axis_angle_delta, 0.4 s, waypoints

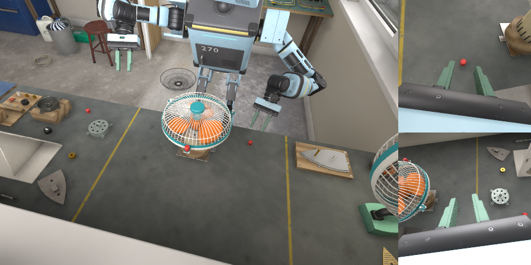R 563 -315 295, 69 15 -71, 21 -98 0, 31. L 531 252 78, 67 -23 -71, -33 -95 0, 40. Base. Camera 1233 115 797, -64 -11 -76, -22 97 4

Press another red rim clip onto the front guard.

left position: 3.3 -1.3 -6.0; rotation: 0.06 0.18 -0.98 0.5
